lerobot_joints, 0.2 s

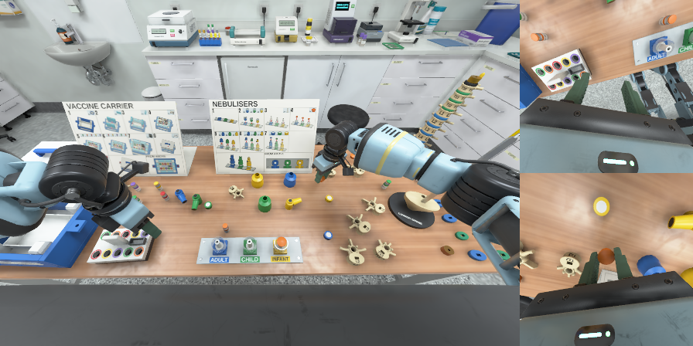R joints 93 33 -85 71 77 -79 7, 588 -241 58, 1 1 -100, -52 85 1, 28. L joints 102 70 -87 136 -97 87 37, 343 285 172, 0 -1 -100, -48 -88 1, 59. Torso joints 444. Base. Head 0 50. Camera 169 0 592, 64 0 -77, 0 -100 0
{"right_j1.pos": 93.4, "right_j2.pos": 33.0, "right_j3.pos": -85.1, "right_j4.pos": 71.1, "right_j5.pos": 77.1, "right_j6.pos": -78.9, "right_j7.pos": 7.1, "right_grip.pos": 25, "left_j1.pos": 101.8, "left_j2.pos": 70.2, "left_j3.pos": -87.1, "left_j4.pos": 136.1, "left_j5.pos": -97.3, "left_j6.pos": 87.4, "left_j7.pos": 37.1, "left_grip.pos": 53, "t1.pos": 444.1, "forward.pos": 0.0, "left.pos": 0.0, "turn_left.pos": 0.0, "pan.pos": 0.0, "tilt.pos": 50.4}

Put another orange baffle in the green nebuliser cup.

{"right_j1.pos": 96.2, "right_j2.pos": 34.8, "right_j3.pos": -85.9, "right_j4.pos": 82.3, "right_j5.pos": 78.0, "right_j6.pos": -82.5, "right_j7.pos": 16.3, "right_grip.pos": 22, "left_j1.pos": 101.7, "left_j2.pos": 70.2, "left_j3.pos": -87.1, "left_j4.pos": 136.0, "left_j5.pos": -97.4, "left_j6.pos": 87.3, "left_j7.pos": 37.0, "left_grip.pos": 53, "t1.pos": 444.4, "forward.pos": 0.0, "left.pos": 0.0, "turn_left.pos": 0.0, "pan.pos": 0.0, "tilt.pos": 50.3}
